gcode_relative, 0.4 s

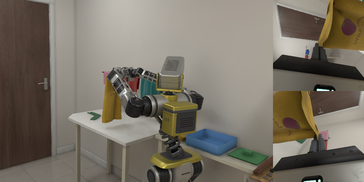R 756 -52 448, 95 23 -21, 21 5 98, 4. L 724 74 450, 95 24 -21, -21 -5 -98, 3. Base. Camera -1075 870 649, 85 -50 -16, -50 -87 4

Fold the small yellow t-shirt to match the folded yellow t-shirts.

T1 G91 G1 X36.4 Y6.1 Z-20.9 A0.8 B-3.8 C0.1 S1.1
T2 G91 G1 X36.8 Y6.7 Z-21.1 A0.7 B-3.6 C-0.4 S0.0
